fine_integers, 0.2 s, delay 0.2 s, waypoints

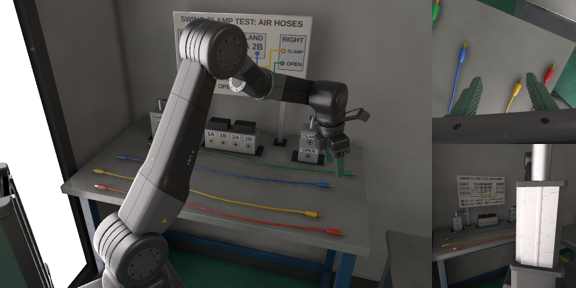R 665 14 1010, 22 -6 -97, -36 -93 -2, 59. Base. Camera -45 -547 1562, 43 76 -49, 86 -50 -2
66463,1440,100984,30534,-5655,3519,5936,0,0,0

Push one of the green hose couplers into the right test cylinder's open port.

74086,6723,96336,29336,-8251,5171,4618,60,10,0
